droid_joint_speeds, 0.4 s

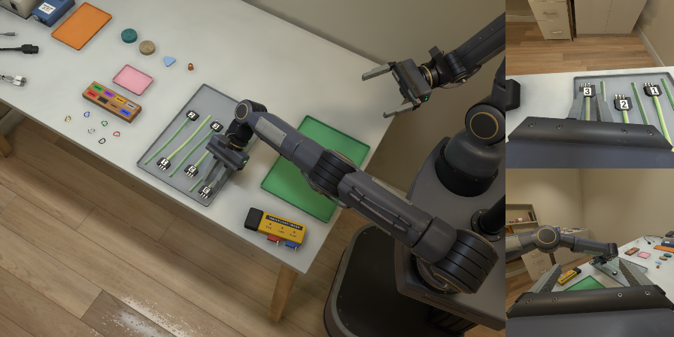R joints 26 2 -7 151 97 66 12, 353 -149 286, 73 68 -10, 68 -73 2, 110. L joints -15 94 14 25 99 -84 111, 699 121 33, 24 69 -68, 94 -33 1, 22. Torso joints 510. Camera 383 729 1358, 15 -46 -88, -93 -37 4

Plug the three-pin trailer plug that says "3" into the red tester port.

[0.00, 0.00, 0.00, 0.00, 0.00, 0.00, 0.00, 0.00, 0.00, 0.14, 0.00, -0.23, -0.01, 0.02, -0.09, 0.80, 0.000]
